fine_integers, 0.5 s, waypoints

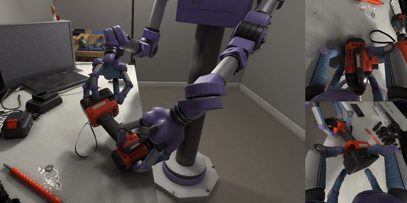R 651 -236 129, 69 27 -67, 16 -96 -22, 96, tips 0 -59 178, 57 0 178, 0 56 178, -57 0 178. L 752 -61 50, 12 -61 -78, 41 -69 60, 72, tips 0 51 178, 46 -9 176, 18 -40 171, -50 -1 177. Camera 1173 144 466, -83 -31 -46, -39 92 7
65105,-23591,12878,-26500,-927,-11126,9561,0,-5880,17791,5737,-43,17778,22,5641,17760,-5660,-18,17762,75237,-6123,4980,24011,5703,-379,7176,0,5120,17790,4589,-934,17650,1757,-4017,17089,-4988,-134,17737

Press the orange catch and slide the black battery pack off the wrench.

65072,-23567,12938,-26487,-928,-11151,7345,0,-4465,17915,6036,56,17893,23,4500,17883,-4575,-18,17869,75033,-6078,5506,23571,5725,-754,5690,0,2313,16602,932,1,15859,35,-1190,16131,-1166,-12,16022
